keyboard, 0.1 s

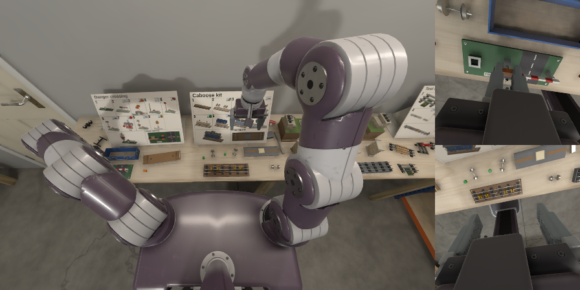R 109 533 390, 0 100 0, 100 0 0, 94. L -574 794 340, 0 100 1, 100 0 1, 17. Base. Head 0 60. Camera 861, 0 87 50, 100 0 0

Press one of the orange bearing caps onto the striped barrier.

L> f3 x17
